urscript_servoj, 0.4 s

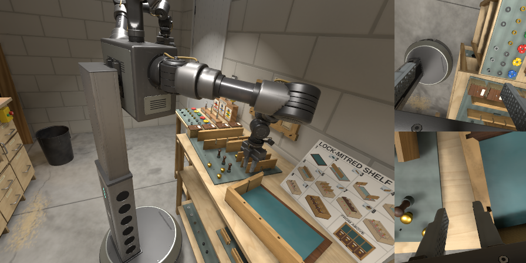R joints 90 68 -119 117 -64 -12 -35, 375 -445 986, 0 0 -100, -16 -99 0, 33. L joints 157 45 -138 111 -83 41 -151, 421 402 1372, 0 0 -100, 94 -33 0, 110. Torso joints 904. Base. Camera -287 -786 1519, 59 66 -47, 77 -64 8
servoj([1.5789, 1.1877, -2.0757, 2.0415, -1.1176, -0.2141, -0.6061]) # right
rq_move(179) # right
servoj([2.7413, 0.7882, -2.4082, 1.9316, -1.4517, 0.7224, -2.6324]) # left
rq_move(0) # left
set_torso([0.904])
set_base([0.000, 0.000, 0.0000])

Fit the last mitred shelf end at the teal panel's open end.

servoj([1.5547, 0.9095, -2.0012, 1.8872, -1.1482, -0.1431, -0.3949]) # right
set_base([0.000, 0.000, -0.0001])
